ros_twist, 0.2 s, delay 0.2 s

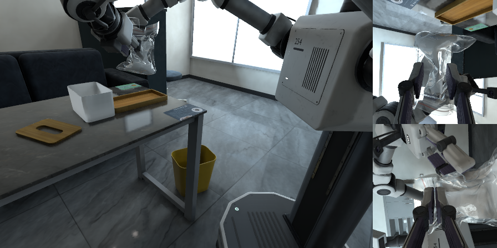R 606 -73 1066, -38 92 -8, 3 -7 -100, 2. L 614 -30 1027, -15 -85 -50, 98 -18 0, 32. Camera 479 547 1096, -3 -89 -45, -100 2 4

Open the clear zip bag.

right_twist: {linear: {x: 0.000, y: 0.000, z: 0.000}, angular: {x: 0.00, y: 0.00, z: 0.00}}
right_gripper: {position: 0.000}
left_twist: {linear: {x: 0.007, y: 0.008, z: -0.014}, angular: {x: 0.00, y: 0.00, z: 0.00}}
left_gripper: {position: 0.029}
